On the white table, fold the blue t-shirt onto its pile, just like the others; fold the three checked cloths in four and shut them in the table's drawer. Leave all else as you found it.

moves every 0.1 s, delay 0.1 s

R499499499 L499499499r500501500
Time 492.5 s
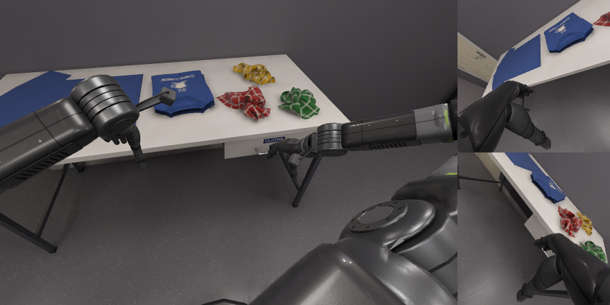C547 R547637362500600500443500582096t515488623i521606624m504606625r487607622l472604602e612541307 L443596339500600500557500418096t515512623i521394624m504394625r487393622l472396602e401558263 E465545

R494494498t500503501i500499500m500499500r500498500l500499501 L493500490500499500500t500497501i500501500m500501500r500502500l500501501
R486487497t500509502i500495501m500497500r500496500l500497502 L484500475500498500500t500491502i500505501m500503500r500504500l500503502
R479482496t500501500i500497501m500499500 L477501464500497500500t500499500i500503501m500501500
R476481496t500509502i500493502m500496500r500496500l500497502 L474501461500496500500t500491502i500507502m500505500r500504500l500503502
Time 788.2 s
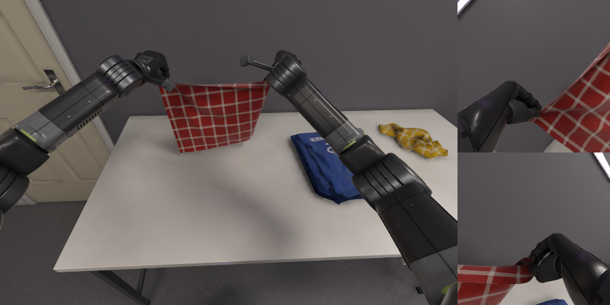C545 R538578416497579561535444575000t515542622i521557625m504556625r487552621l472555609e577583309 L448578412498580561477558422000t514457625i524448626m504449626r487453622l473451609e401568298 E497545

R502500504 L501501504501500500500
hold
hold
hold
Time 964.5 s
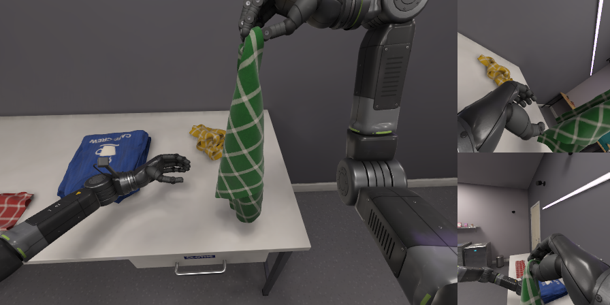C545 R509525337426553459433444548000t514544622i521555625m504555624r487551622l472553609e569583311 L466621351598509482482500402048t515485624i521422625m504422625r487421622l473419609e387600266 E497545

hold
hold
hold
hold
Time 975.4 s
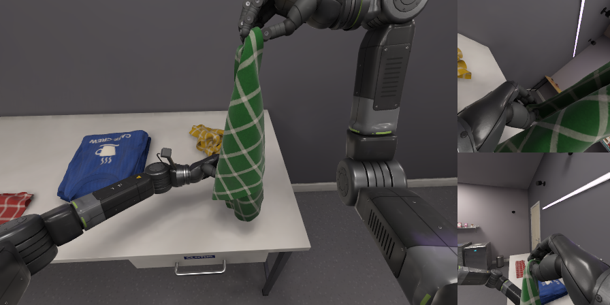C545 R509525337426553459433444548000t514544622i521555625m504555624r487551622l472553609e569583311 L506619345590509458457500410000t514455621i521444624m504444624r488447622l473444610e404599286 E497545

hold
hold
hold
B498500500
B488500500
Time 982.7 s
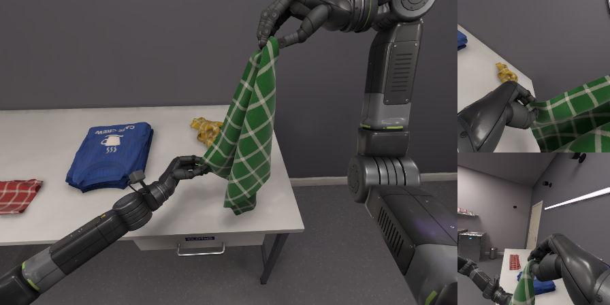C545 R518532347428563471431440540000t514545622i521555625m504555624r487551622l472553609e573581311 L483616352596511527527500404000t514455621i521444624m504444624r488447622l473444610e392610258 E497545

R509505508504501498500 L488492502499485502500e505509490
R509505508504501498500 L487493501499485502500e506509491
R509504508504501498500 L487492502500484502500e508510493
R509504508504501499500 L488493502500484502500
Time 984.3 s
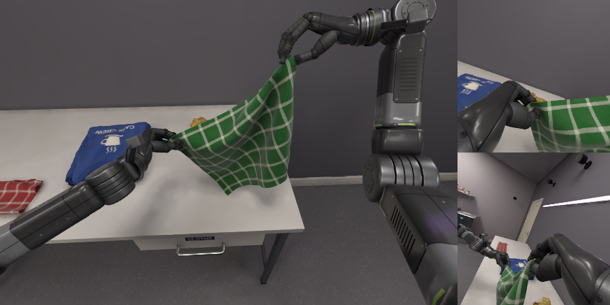C545 R532546364433573490428438530000t514545622i521555625m504555624r487551622l472553609e580579310 L462602364569550552548522415000t514455621i521444625m504444624r488447622l473444610e383596265 E497545

R509510509504501499500 L490486508498505515500
R509511510504501499500 L490486508498506515500
R508512510505501498500 L491485509499506515500
R507513509504501498500 L492486509499505514500
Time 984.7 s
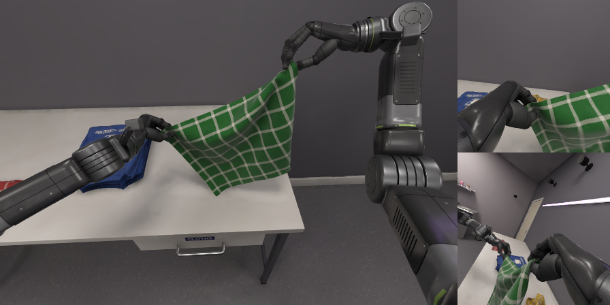C545 R536551369434575495427437527000t514545622i521555625m504555624r487551622l472553609e581580309 L458598367560565546536529411000t514455621i521444625m504444624r488447622l473444610e380584270 E497545

R506514509504501498500 L493485508499505514500
R504516509504501499500 L494485508498505515500
R503517509504501499500 L495484508499505515500
R503517509504500499500 L496485508499505515500e503478513
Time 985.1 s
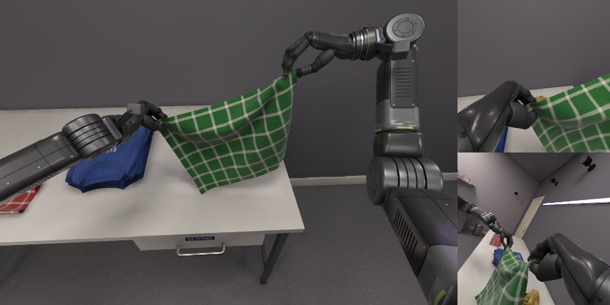C545 R538557373435576500426437524000t514545622i521555625m504555624r487551622l472553609e582580309 L455593371549577541523533409000t514455621i521444625m504444624r488447622l473444610e379575274 E497545

R503517509504500498500 L496485508499505515500
R503518509504501498500 L496484508499505515500
R503518509504501499500 L496485508498506515500
R504517509504501499500 L496486508498506515500
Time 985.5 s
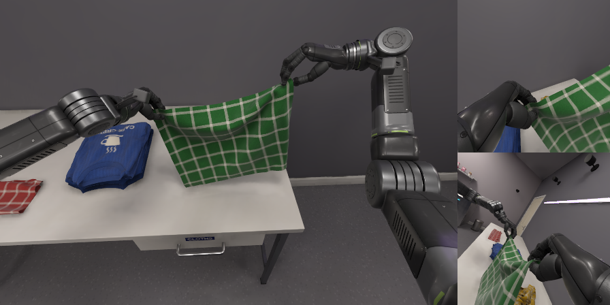C545 R539565377437578505425438522000t514545622i521555625m504555624r487551622l472553609e581582308 L452588374534587536509535407000t514455621i521444625m504444624r488447622l473444610e380567279 E497545

R503517509504501499500 L496485508499505515500
R503518509504501498500 L496485508499505514500
R503518508504501498500 L496485507499505514500
R503517508504501498500 L496486508499505515500
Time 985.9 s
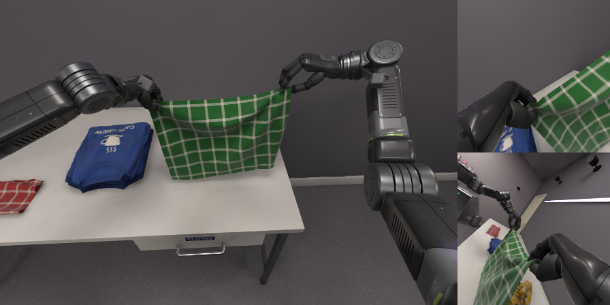C545 R540573382439578509424438519000t514545622i521555625m504555624r487551622l472553609e581583308 L450582378518593532495533406000t514455621i521444625m504444624r488447622l473444610e383560284 E497545

R503517508504501499500 L497486507499505514500
R502511505 L498491504499503509500
hold
hold
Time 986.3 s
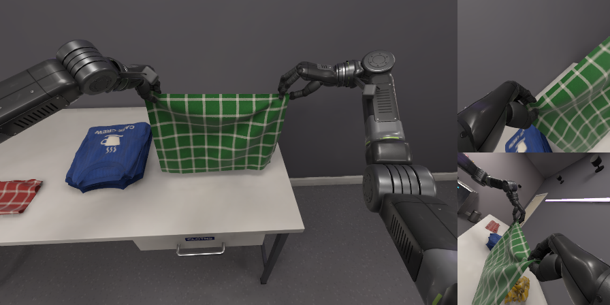C545 R541579385440579513423438517000t514545622i521555625m504555624r487551622l472553609e581584307 L448579381505595530485530406000t515455621i521444625m504444624r488447622l473444610e386555288 E497545

L499498498501500500500
hold
hold
hold
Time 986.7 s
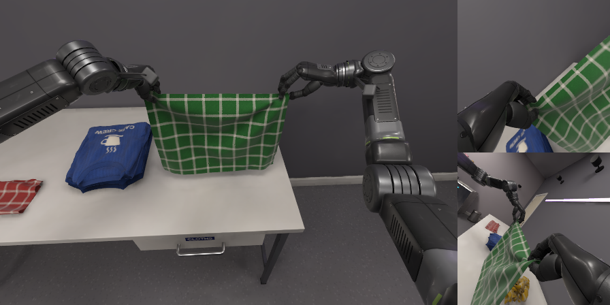C545 R541579385440579513423438517000t514545622i521555625m504555624r487551622l472553609e581584308 L448578381505595531485531406000t515455621i521444625m504444624r488447622l473444610e386555288 E497545

hold
R500498498
hold
hold
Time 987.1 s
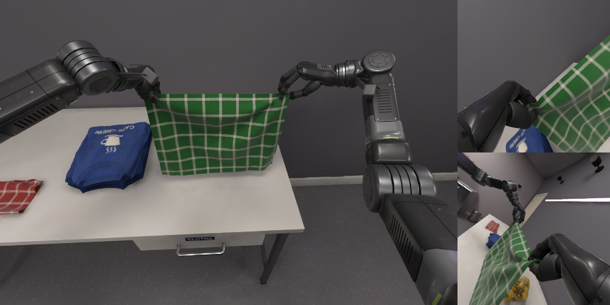C545 R541578385440579513423438517000t514545622i521555625m504555624r487551622l472553609e581584307 L448578381505595531485531406000t515455621i521444625m504444624r488447622l473444610e386555288 E497545

hold
hold
hold
hold
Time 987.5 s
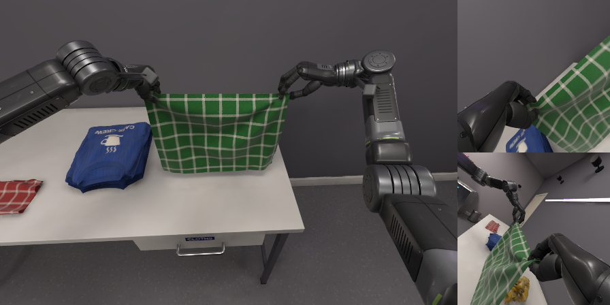C545 R541578385440579513423438517000t514545622i521555625m504555624r487551622l472553609e581584307 L448578381505595531485531406000t515455621i521444625m504444624r488447622l473444610e386555288 E497545

hold
hold
hold
hold
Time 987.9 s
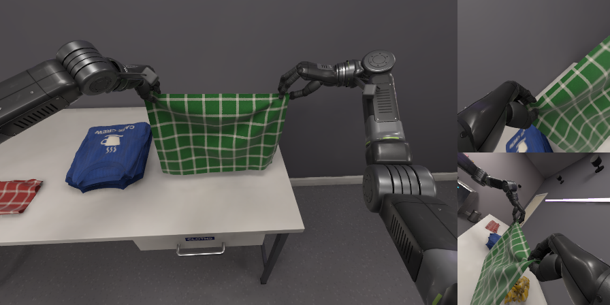C545 R541578385440579513423438517000t514545622i521555625m504555624r487551622l472553609e581584307 L448578381505595531485531406000t515455621i521444625m504444624r488447622l473444610e386555288 E497545

hold
R500507497 L500507498
R500515495 L501515496499500500500e499503499
R500520492 L501520493
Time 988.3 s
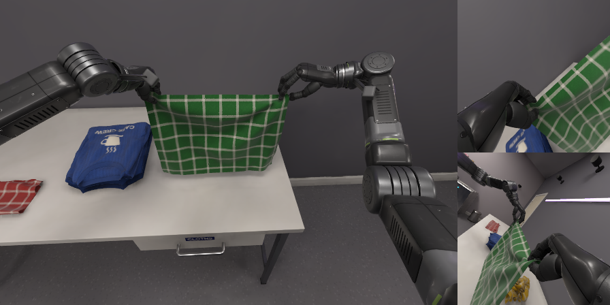C545 R541581385440579513423438517000t514545622i521555625m504555624r487551622l472553609e581585307 L448580380505595531485531406000t515455621i521444625m504444624r488447622l473444610e386556288 E497545

R501518491 L500518491499500500500
R501516487 L500517487
R501514483 L501515484499500500500
R501514479 L502514480498500501500
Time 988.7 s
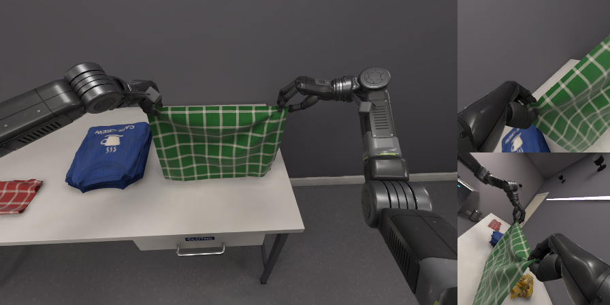C545 R541588381440579514423438517000t514545622i521555625m504555624r487551622l472553609e582592303 L448588376505596529485530406000t515455621i521444625m504444624r488447622l473444610e384558286 E497545

R501514478500499500500 L501513478
R501513477 L501513477
R501513477 L501514477499500500500
R501513477 L502513478498500500500
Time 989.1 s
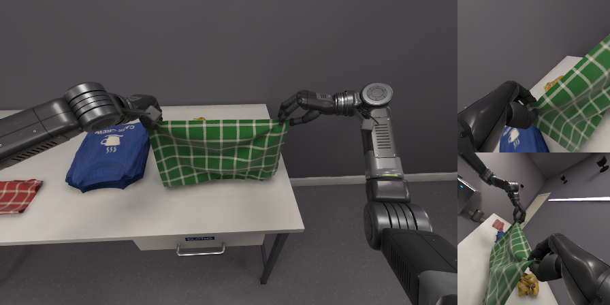C545 R542594372440579513423438517000t514545622i521555625m504555624r487551622l472553609e584601297 L448594368504596528485528405000t515455621i521444625m504444624r488447622l473444610e381561282 E497545

R501514478 L501514478
R502514478 L501514478498500500500
R501515479 L501515478
R501515479 L501515479498500500500e495502492
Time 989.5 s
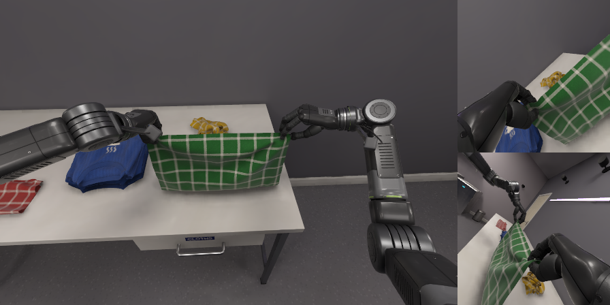C545 R542600364440579513423438517000t514545622i521555625m504555624r487551622l472553609e585609289 L449600360504597525485526405000t515455621i521444625m504444624r488447622l473444610e379563278 E497545

R501516479 L502516479
R501516479 L501515480498500501500
R501516479 L501516480
R501515480 L501516480498500500500
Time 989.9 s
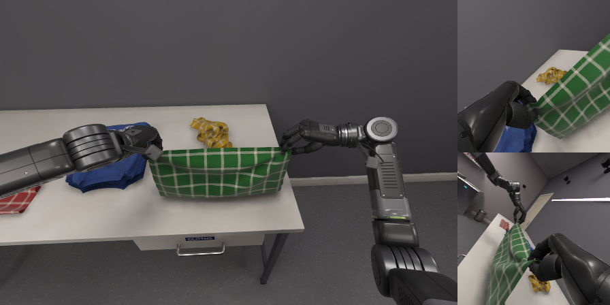C545 R542607356440579513423438517000t514545622i521555625m504555624r487551622l472553609e587615281 L449607352504597523485523404000t515455621i521444625m504444624r488447622l473444610e376565275 E497545

R501516480 L501515480
R501516481 L501515481498500500500
R501515482 L501514483
R501513484 L501514484499500501500
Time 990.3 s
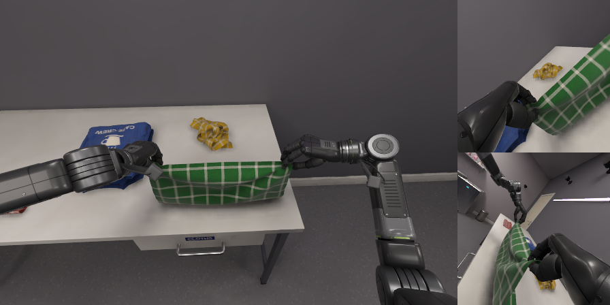C545 R543614348440579513423438517000t514545622i521555625m504555624r487551622l472553609e587620272 L450614344504598521485521403000t515455621i521444625m504444624r488447622l473444610e375568271 E497545

R501512485 L501513485499501501500
R501512486 L501513486
R501513486 L501512486499500500500
R500513486 L501512486
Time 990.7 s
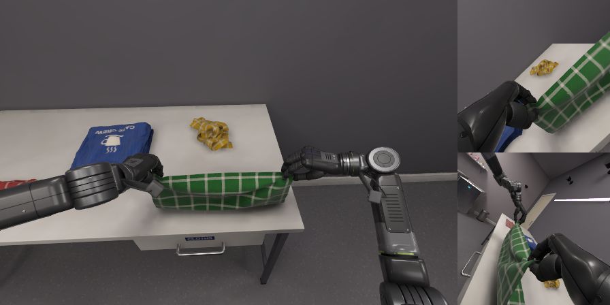C545 R543619343440579513423438517000t514545622i521555625m504555624r487551622l472553609e588623265 L450619338503598520484520403000t515455621i521444625m504444624r488447622l473444610e374570269 E497545

R500512486 L501512486499500500500
R501512486 L501513486499500500500
R501513485 L501513486499500500500
R501513486 L501512486499500500500e499502496
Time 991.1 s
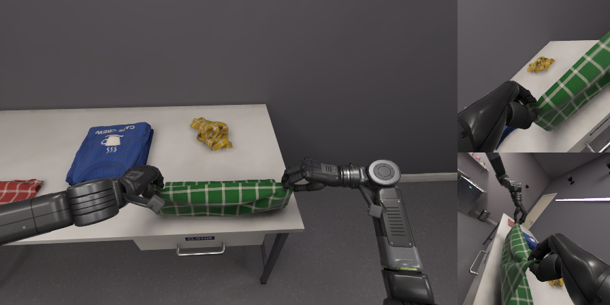C545 R543625337440579513423438517000t514545622i521555625m504555624r487551622l472553609e588626259 L450625333503598518484519403000t515455621i521444625m504444624r488447622l473444610e373572267 E497545

R501511487 L501511487
R501507492 L501507492
hold
hold
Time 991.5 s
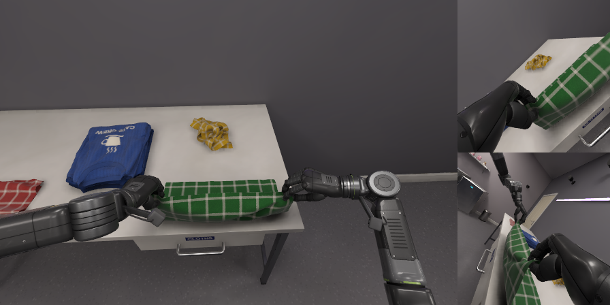C545 R543629333440579513423438517000t514545622i521555625m504555624r487551622l472553609e587628253 L450629329503598518484518403000t515455621i521444625m504444624r488447622l473444610e373574265 E497545

L500499500
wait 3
R500499500
hold
R500500500
hold
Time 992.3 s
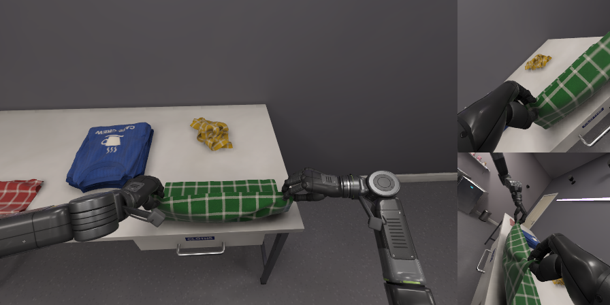C545 R543629333440579513423438517000t514545622i521555625m504555624r487551622l472553609e587628253 L450629329503598518484518403000t515455621i521444625m504444624r488447622l473444610e373574265 E497545

hold
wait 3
R499501506500501499500 L500503506498499500500
R498503512 L499507512497498501500
R498505516500502499500 L499510516497497501500
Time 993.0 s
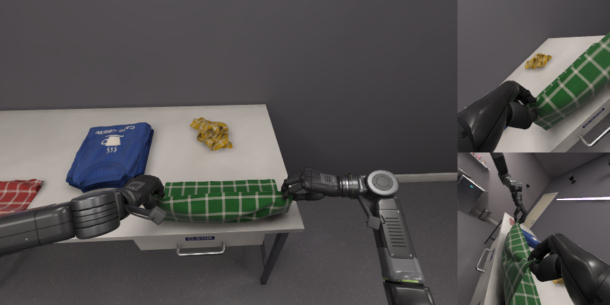C545 R543630335440579513423439517000t514545622i521555625m504555624r487551622l472553609e587628254 L450630331503599516485516402000t515455621i521444625m504444624r488447622l473444610e373574266 E497545

R499507516 L499511516497497501500
R499509514500501499500 L500511515496498500500
R499510513500501498500 L500510514495499500500
R499510513 L500510513495499501500
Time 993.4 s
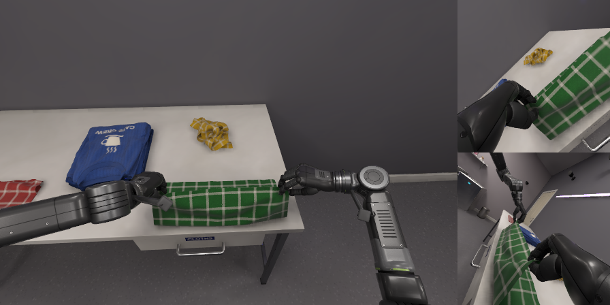C545 R542633341442580514422440519000t514545622i521555625m504555624r487551622l472553609e586627258 L450635336502599511488511401000t515455621i521444625m504444624r488447622l473444610e376576270 E497545

R499511514 L499511513496499501500
R499511514500500499500 L499512513496499501500
R499511514 L499512513495499500500
R499511514500501499500 L500511513495499500500
